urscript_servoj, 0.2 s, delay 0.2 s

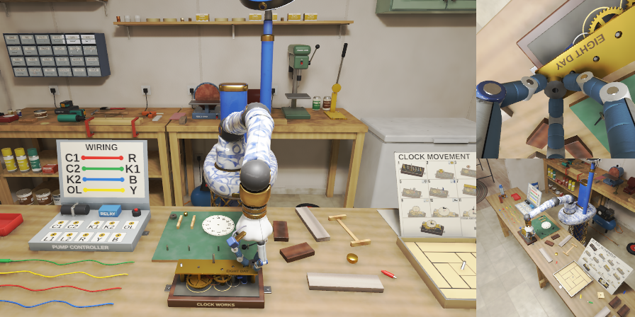R joints -22 63 -34 50 31 74 150, 679 89 99, 0 0 -100, -90 -43 0, 20, tips 0 -19 145, 16 9 146, -15 9 146. Torso joints 579. Base. Camera 1315 72 651, -93 -3 -38, -3 100 0
servoj([-0.3824, 1.0911, -0.5956, 0.8780, 0.5400, 1.2920, 2.6172])
rq_move(218)
set_thumb([0.000, -0.019, 0.145])
set_index([0.016, 0.009, 0.146])
set_middle([-0.015, 0.009, 0.146])
set_torso([0.579])
set_base([0.000, 0.000, 0.0000])

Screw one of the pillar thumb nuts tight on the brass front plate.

servoj([-0.3639, 1.0766, -0.5345, 0.8827, 0.4839, 1.2759, 2.2961])
rq_move(209)
set_thumb([0.000, -0.022, 0.146])
set_index([0.018, 0.011, 0.147])
set_middle([-0.017, 0.011, 0.146])
set_base([0.000, 0.000, -0.0001])
